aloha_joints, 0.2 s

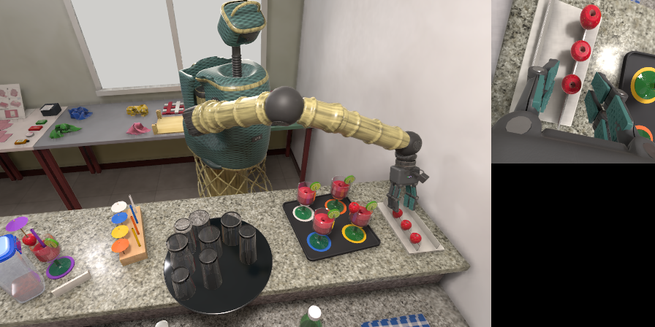R joints 118 -5 56 78 -76 -69 103, 825 202 1191, 33 -19 -92, -47 -88 1, 50. Torso joints 809. Base. Camera 1094 -667 1954, -66 44 -61, 57 82 -2
[2.061, -0.081, 0.983, 1.360, -1.318, -1.210, 1.795, 0.45, 0.809, 0.000, 0.000, 0.000]

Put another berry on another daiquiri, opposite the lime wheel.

[2.049, -0.086, 0.967, 1.361, -1.325, -1.192, 1.802, 0.45, 0.809, 0.000, 0.000, 0.000]
